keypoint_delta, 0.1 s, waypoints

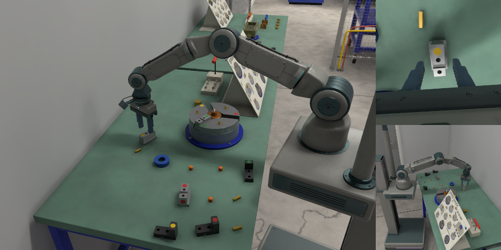R -201 771 1165, 0 100 0, -74 0 68, 50. Base. Camera 1679, -2 55 84, 100 4 0

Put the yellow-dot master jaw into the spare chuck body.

R500507500 B500500500
